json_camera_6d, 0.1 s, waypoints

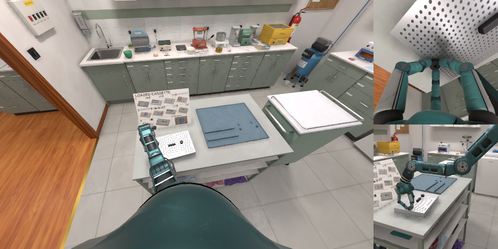R -238 169 867, 12 74 66, 60 48 -64, 19, tips 0 -19 152, 15 8 152, -15 8 152. Base. Camera 840, 0 -63 -78
{"arm": {"position": [-0.238, 0.169, 0.867], "rotation": [0.789, -0.477, 0.387, 0.602, 0.476, -0.641], "gripper": 0.019, "thumb": [0.000, -0.019, 0.152], "index": [0.015, 0.008, 0.152], "middle": [-0.015, 0.008, 0.152]}, "base": [0.000, 0.000, 0.000]}

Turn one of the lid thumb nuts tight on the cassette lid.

{"arm": {"position": [-0.240, 0.166, 0.867], "rotation": [0.789, -0.477, 0.387, 0.602, 0.478, -0.640], "gripper": 0.005, "thumb": [0.000, -0.010, 0.149], "index": [0.009, 0.002, 0.149], "middle": [-0.006, 0.003, 0.148]}, "base": [0.000, 0.000, 0.000]}
